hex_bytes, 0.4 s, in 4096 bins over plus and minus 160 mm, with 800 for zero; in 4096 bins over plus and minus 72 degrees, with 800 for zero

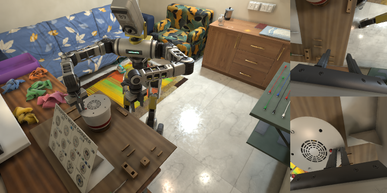R -403 709 698, -1 100 0, -68 0 -73, 13. L -67 683 678, 0 100 0, 75 0 66, 51. Base. Camera 927, -2 67 75, 100 3 0

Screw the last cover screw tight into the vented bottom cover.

8077FE80B7FA803324E1280080080080080080089D800800800
